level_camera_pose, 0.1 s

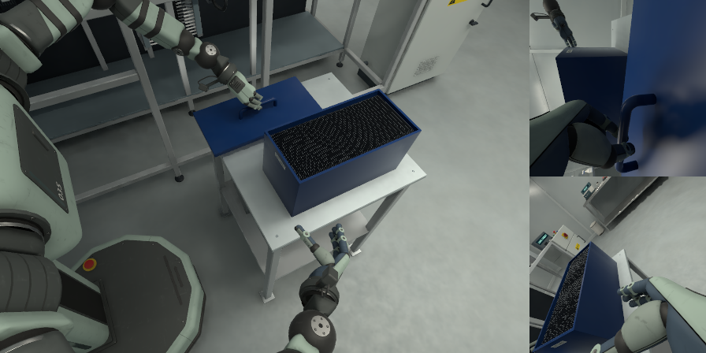R 127 571 250, -29 9 95, 87 45 22, 81, tips 13 -10 103, 18 89 104, 3 90 105, -11 90 102. L 3 687 706, 61 76 23, -46 10 88, 0, tips 13 -31 104, 13 -47 105, 5 -38 53, -8 -36 47. Camera 1172, 3 84 55, 100 -3 0
R532643313471509595587545522081t500500500i500500500m500500500r500500500 L501672427561576523454510588000t500500500i500500500m500500500r500500500

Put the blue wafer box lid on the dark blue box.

R532643312 L501659426561576523454510588000t502485494i503514495
